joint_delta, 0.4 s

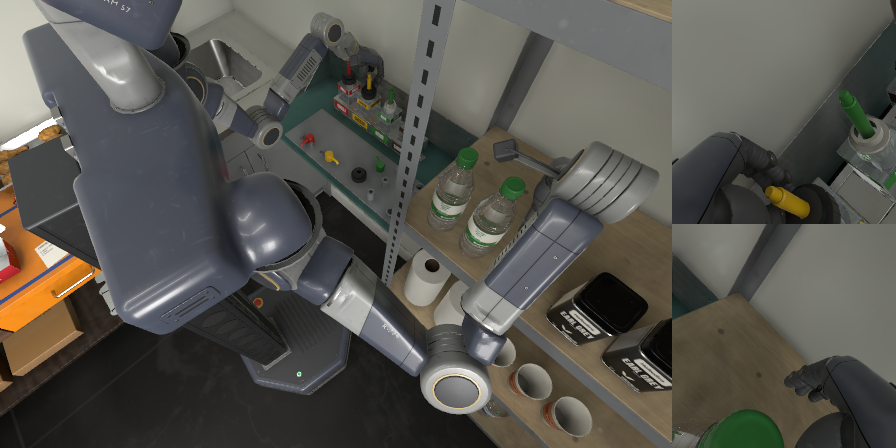R joints 63 69 -42 94 70 -100 -6, 494 -355 1230, 0 0 -100, 94 34 0, 96, tips 15 -12 123, 21 106 124, 4 106 125, -13 107 122, -28 104 102. L joints 20 37 -12 83 18 -82 -15, 604 257 1041, 2 0 -100, -98 18 -2, 0, tips 9 -53 119, 22 -61 125, 7 -59 126, -10 -40 59, -21 -40 54. Torso joints 716. Base. Camera 59 -432 1744, 23 43 -87, 82 -57 -7

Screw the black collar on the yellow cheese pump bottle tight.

R503499501502501499499500 L493487497520485489526500t507509501i500498500m499500497r500499500l500499501 B500500500
